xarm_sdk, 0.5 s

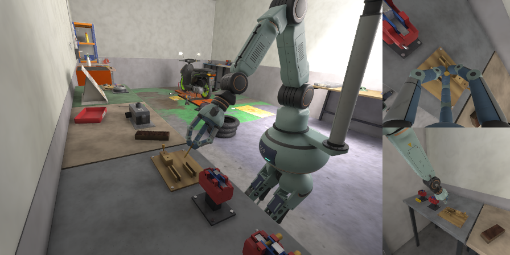R 522 216 136, 59 26 -77, 55 -82 15, 4, tips 0 -10 145, 10 6 146, -8 4 146. Base. Camera 658 754 428, -21 -90 -38, -98 21 4
arm.set_servo_cartesian([522.2, 215.8, 136.4, 168.9, -38.7, 40.9])
arm.set_gripper_position(23)
arm.move_thumb(0.0, -9.8, 145.4)
arm.move_index(9.9, 6.0, 146.1)
arm.move_middle(-7.7, 3.5, 145.6)
base.move(0.0, 0.0, 0.0)

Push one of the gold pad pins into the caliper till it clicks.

arm.set_servo_cartesian([451.4, 264.3, 128.1, 139.0, -58.8, 60.3])
arm.set_gripper_position(175)
arm.move_thumb(0.0, 16.0, 127.5)
arm.move_index(-23.3, -14.5, 114.7)
arm.move_middle(24.5, -12.8, 116.6)
base.move(0.0, 0.2, 0.0)
